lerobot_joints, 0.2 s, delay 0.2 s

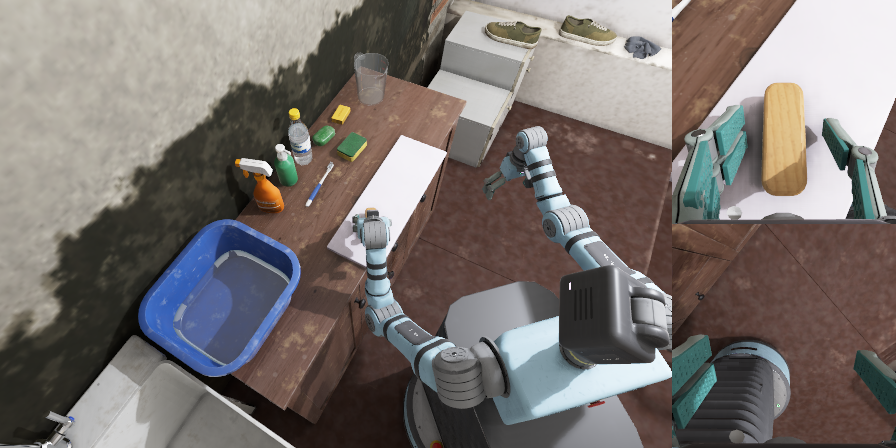R joints 70 0 46 0 -115 0, 552 -212 -11, 0 0 -100, 0 -100 0, 120. L joints 42 16 110 26 -112 -2, 529 241 44, 61 -15 -78, -24 -97 0, 72. Torso joints 151. Camera -51 423 1063, 51 -7 -86, -25 -97 -7
{"right_j1.pos": 69.6, "right_j2.pos": 0.0, "right_j3.pos": 45.6, "right_j4.pos": -0.1, "right_j5.pos": -115.2, "right_j6.pos": 0.0, "right_grip.pos": 100, "left_j1.pos": 41.9, "left_j2.pos": 15.6, "left_j3.pos": 109.6, "left_j4.pos": 26.4, "left_j5.pos": -111.5, "left_j6.pos": -1.6, "left_grip.pos": 60, "t1.pos": 150.8}

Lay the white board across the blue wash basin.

{"right_j1.pos": 70.0, "right_j2.pos": 1.0, "right_j3.pos": 44.0, "right_j4.pos": 4.4, "right_j5.pos": -112.1, "right_j6.pos": 3.0, "right_grip.pos": 100, "left_j1.pos": 38.7, "left_j2.pos": 15.8, "left_j3.pos": 122.5, "left_j4.pos": 26.7, "left_j5.pos": -109.2, "left_j6.pos": -0.3, "left_grip.pos": 60, "t1.pos": 150.8}
